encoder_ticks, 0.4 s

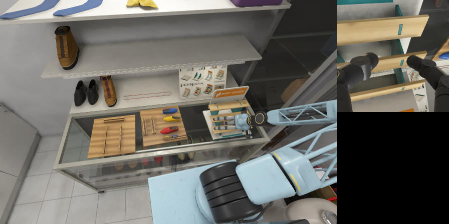R joints 88 60 38 125 -54 0 -98, 488 -342 1058, 50 20 -85, 2 97 24, 45, tips 0 -36 176, 30 125 157, 0 33 178, -30 125 157. Torso joints 818. Base. Head -12 53. Camera 13 188 1960, 58 -12 -80, -20 -98 0
3049,2728,2486,3474,1430,2052,937,45,0,-36,176,30,125,157,0,33,178,-30,125,157,818,0,0,2048,1914,2654

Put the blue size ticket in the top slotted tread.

2893,2693,2372,3562,1617,1875,828,45,0,-35,175,30,125,157,0,33,178,-30,124,157,817,0,0,2048,1914,2654
